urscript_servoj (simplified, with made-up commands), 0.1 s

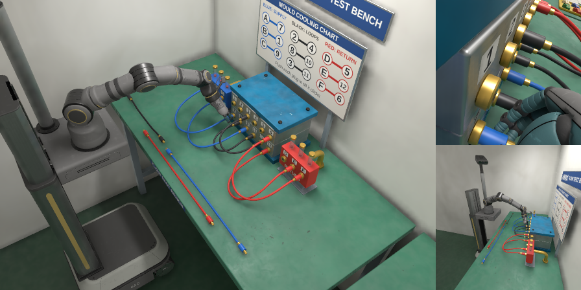R joints 28 62 38 75 99 -58 -32, 624 -121 60, 42 12 -90, -15 -97 -20, 10, tips 12 30 104, 21 53 105, 5 52 105. Torso joints 594. Base. Camera -96 -1159 1190, 38 58 -72, 84 -54 0
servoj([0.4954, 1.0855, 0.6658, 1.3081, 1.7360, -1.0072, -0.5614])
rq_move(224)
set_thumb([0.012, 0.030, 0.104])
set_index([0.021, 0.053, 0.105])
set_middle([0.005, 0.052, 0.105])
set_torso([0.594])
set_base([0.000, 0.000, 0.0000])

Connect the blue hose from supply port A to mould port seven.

servoj([0.4691, 1.1161, 0.6668, 1.2479, 1.7376, -1.0135, -0.5740])
rq_move(255)
set_thumb([0.016, 0.054, 0.093])
set_index([0.018, 0.039, 0.100])
set_middle([0.005, 0.041, 0.100])
set_base([0.000, 0.000, 0.0004])
